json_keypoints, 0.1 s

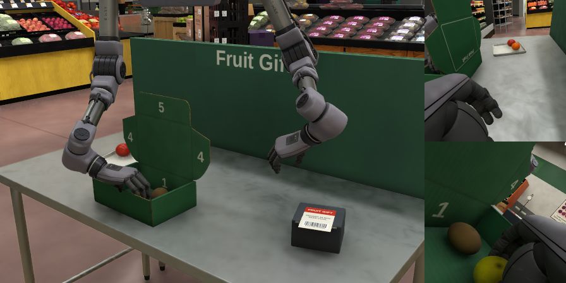R 328 -80 834, 2 41 -91, 4 91 41, 40, tips 15 17 124, 23 71 125, 5 73 125, -13 67 121, -32 68 109. L 214 353 926, -48 -1 -88, 5 100 -3, 36, tips 15 -22 124, 23 -73 125, 5 -72 125, -13 -72 122, -34 -73 109. Base. Camera 1557 335 1423, -94 -15 -31, -15 99 -2
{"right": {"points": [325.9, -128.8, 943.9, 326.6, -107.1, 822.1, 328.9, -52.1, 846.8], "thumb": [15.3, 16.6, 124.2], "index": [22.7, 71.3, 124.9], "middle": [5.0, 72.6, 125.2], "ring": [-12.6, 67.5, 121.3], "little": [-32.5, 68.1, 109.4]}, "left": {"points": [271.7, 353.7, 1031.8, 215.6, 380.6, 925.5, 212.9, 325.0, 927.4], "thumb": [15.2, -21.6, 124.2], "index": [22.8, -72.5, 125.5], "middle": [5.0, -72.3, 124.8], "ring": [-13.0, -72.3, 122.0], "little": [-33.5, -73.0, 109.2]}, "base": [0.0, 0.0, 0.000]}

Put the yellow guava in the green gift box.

{"right": {"points": [324.7, -128.3, 940.8, 325.5, -107.1, 818.9, 327.9, -52.0, 843.5], "thumb": [15.3, 15.6, 124.3], "index": [22.7, 72.3, 124.9], "middle": [5.0, 73.6, 125.2], "ring": [-12.6, 68.5, 121.3], "little": [-32.9, 67.9, 109.3]}, "left": {"points": [271.8, 353.8, 1031.7, 215.7, 381.0, 925.4, 213.0, 324.7, 927.3], "thumb": [15.3, -21.9, 124.3], "index": [23.0, -72.3, 125.0], "ring": [-13.1, -72.4, 122.1], "little": [-33.1, -73.3, 109.2]}}
